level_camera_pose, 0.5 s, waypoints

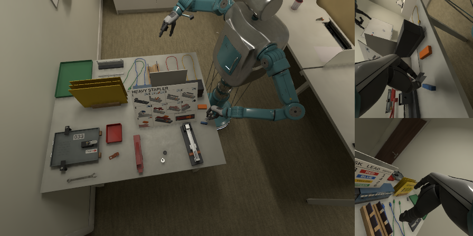R -40 764 948, -31 91 -29, -65 -42 -63, 56, tips 15 -2 125, 15 96 125, 6 43 74. L 268 1044 495, -40 89 -23, 59 6 -81, 1, tips 15 -35 124, 17 -58 125, 7 -44 66. Base. Camera 1966, 4 91 42, 100 -5 0
R490691487469591471435458437056t500500500i500500500m500500500 L567761374460589477559506419001t500500500i500500500m500500500 B500500500

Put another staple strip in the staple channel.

Rt500501500m500500499 L566756362463587467583514446000t502490497i501510497m500500496
